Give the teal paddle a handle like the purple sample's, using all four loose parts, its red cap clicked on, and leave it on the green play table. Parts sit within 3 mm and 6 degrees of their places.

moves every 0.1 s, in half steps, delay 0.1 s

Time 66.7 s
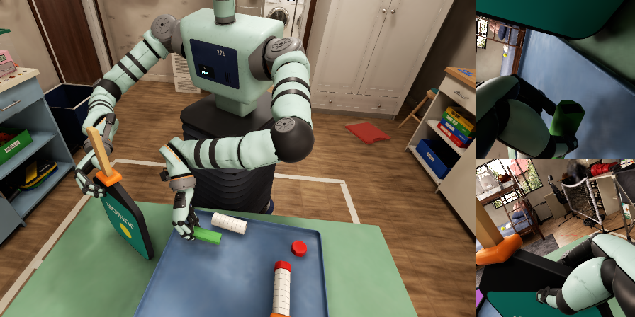C539 R431604348575534443439500421008t513528604i517548605m503549605e387597461 L479636345542590492518501598011t513478604i514444605m505464556e531569354

L484408499508510532500
L483406498508510532500
L483408498509510534500m500499499
L481410499511510533500
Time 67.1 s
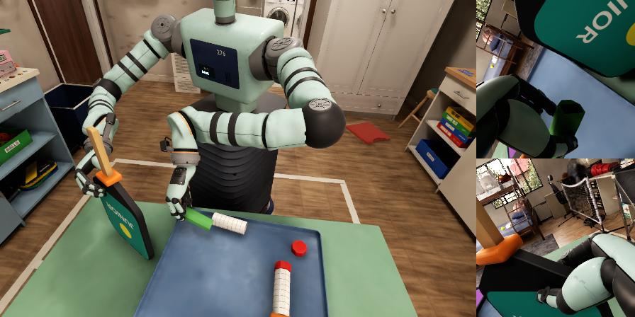C539 R431604348575534443439500421008t513528604i517548605m503549605e387597461 L474616345518598495526500597011t513478604i514444605m505463554e542559352

L480410497511512533500
L480410497511512535500
L481410499513510534500
L481410499512510532500
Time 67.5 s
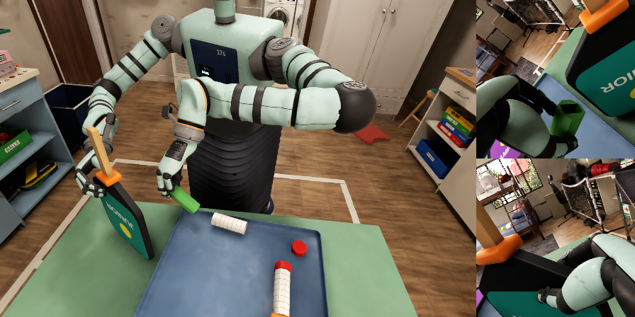C539 R431604348575534443439500421008t513528604i517548605m503549605e387597461 L469597345492600503534500594012t513478604i514444605m505463553e554551354

L480410497512510532500
L480410497513510534500
L480412497515512533500
L480412497515512533500
